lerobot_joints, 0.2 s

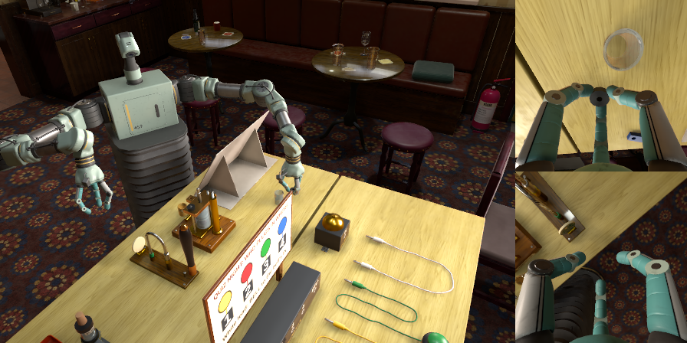R joints 95 61 -80 125 -138 117 -25, 465 -299 210, 32 -7 -94, -62 -77 -16, 53, tips 0 -34 146, 30 17 147, -30 17 146. L joints 98 48 -124 65 -95 78 -141, 575 446 42, 2 1 -100, -65 -76 -2, 23, tips 0 17 146, 18 -11 146, -17 -10 146. Torso joints 316. Base. Camera 1637 -286 1085, -71 38 -59, 49 87 -3
{"right_j1.pos": 94.8, "right_j2.pos": 60.7, "right_j3.pos": -80.4, "right_j4.pos": 125.4, "right_j5.pos": -138.2, "right_j6.pos": 116.5, "right_j7.pos": -25.3, "right_grip.pos": 37, "right_thumb_x.pos": 0.0, "right_thumb_y.pos": -34.5, "right_thumb_z.pos": 146.1, "right_index_x.pos": 29.8, "right_index_y.pos": 17.4, "right_index_z.pos": 146.8, "right_middle_x.pos": -30.3, "right_middle_y.pos": 16.9, "right_middle_z.pos": 146.3, "left_j1.pos": 97.9, "left_j2.pos": 47.6, "left_j3.pos": -124.0, "left_j4.pos": 64.7, "left_j5.pos": -94.8, "left_j6.pos": 77.8, "left_j7.pos": -140.7, "left_grip.pos": 16, "left_thumb_x.pos": 0.0, "left_thumb_y.pos": 17.3, "left_thumb_z.pos": 145.8, "left_index_x.pos": 18.0, "left_index_y.pos": -10.7, "left_index_z.pos": 145.8, "left_middle_x.pos": -17.0, "left_middle_y.pos": -9.7, "left_middle_z.pos": 145.5, "t1.pos": 316.2, "forward.pos": 0.0, "left.pos": 0.0, "turn_left.pos": 0.0}

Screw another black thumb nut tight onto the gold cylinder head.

{"right_j1.pos": 94.8, "right_j2.pos": 60.7, "right_j3.pos": -80.4, "right_j4.pos": 125.4, "right_j5.pos": -138.2, "right_j6.pos": 116.5, "right_j7.pos": -25.3, "right_grip.pos": 38, "right_thumb_x.pos": 0.0, "right_thumb_y.pos": -34.5, "right_thumb_z.pos": 146.1, "right_index_x.pos": 29.8, "right_index_y.pos": 17.3, "right_index_z.pos": 146.9, "right_middle_x.pos": -30.3, "right_middle_y.pos": 17.1, "right_middle_z.pos": 146.3, "left_j1.pos": 107.9, "left_j2.pos": 50.8, "left_j3.pos": -124.1, "left_j4.pos": 80.4, "left_j5.pos": -101.9, "left_j6.pos": 79.3, "left_j7.pos": -112.0, "left_grip.pos": 5, "left_thumb_x.pos": 0.0, "left_thumb_y.pos": 6.8, "left_thumb_z.pos": 140.9, "left_index_x.pos": 2.6, "left_index_y.pos": -1.2, "left_index_z.pos": 137.4, "left_middle_x.pos": -3.0, "left_middle_y.pos": -2.7, "left_middle_z.pos": 138.5, "t1.pos": 316.2, "forward.pos": 0.0, "left.pos": 0.1, "turn_left.pos": 0.0}
